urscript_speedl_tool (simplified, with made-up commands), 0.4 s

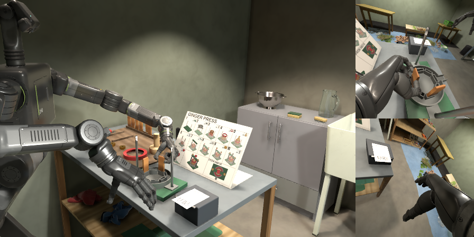R -125 444 703, 0 100 0, 100 0 -4, 96, tips 15 -12 123, 21 106 124, 4 106 125, -13 107 122, -28 104 102. L -69 547 1167, -45 66 -60, -79 1 61, 15, tips 17 -26 107, 18 -67 108, 6 -45 66, -10 -42 59, -21 -41 53. Base. Camera 1434, 0 28 96, 100 -1 0

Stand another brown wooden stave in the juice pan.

right: speedl(in_tool([0.000, 0.000, 0.000, 0.00, 0.00, 0.00]), a=5)
right: rq_move(0)
right: set_thumb([0.000, 0.000, 0.000])
right: set_index([0.000, 0.000, 0.000])
right: set_middle([0.000, 0.000, 0.000])
right: set_ring([0.000, 0.000, 0.000])
right: set_little([0.000, 0.000, 0.000])
left: speedl(in_tool([-0.004, -0.001, 0.003, 0.00, 0.00, 0.00]), a=5)
left: rq_move(223)
left: set_thumb([0.000, 0.003, 0.000])
left: set_index([-0.001, -0.005, 0.001])
left: set_middle([0.000, 0.000, 0.000])
left: set_ring([0.000, 0.000, 0.000])
left: set_little([0.000, 0.000, 0.000])
set_base([0.000, 0.000, 0.000])
